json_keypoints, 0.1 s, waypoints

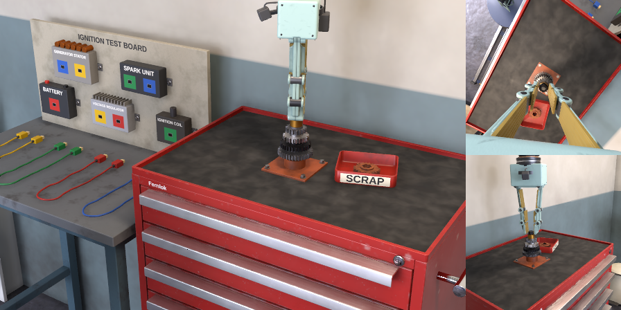R 749 -419 147, 0 0 -100, 91 41 0, 29. Camera -540 -1106 693, 76 50 -41, 55 -84 -1
{"arm": {"points": [749.8, -419.1, 266.5, 726.9, -429.0, 146.6, 772.0, -408.8, 146.5]}}

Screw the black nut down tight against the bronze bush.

{"arm": {"points": [750.2, -419.1, 266.7, 740.5, -423.0, 146.7, 759.2, -414.9, 146.7]}}
